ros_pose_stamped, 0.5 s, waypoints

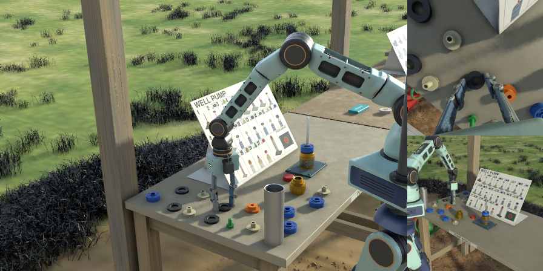R 458 372 823, 0 0 -100, -8 -100 0, 50. Base. Camera -872 1195 1656, 81 -46 -35, -51 -86 -4
pose: {position: {x: 0.4581, y: 0.3723, z: 0.8233}, orientation: {x: -0.999, y: 0.042, z: -0.002, w: 0.001}}
gripper: {position: 0.0499}
base: {forward: 0.0000, left: 0.0000, turn_left: 0.000}

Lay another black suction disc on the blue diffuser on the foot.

pose: {position: {x: 0.4832, y: 0.2409, z: 0.9440}, orientation: {x: -0.999, y: 0.048, z: -0.003, w: 0.000}}
gripper: {position: 0.0409}
base: {forward: 0.0000, left: -0.0001, turn_left: 0.000}
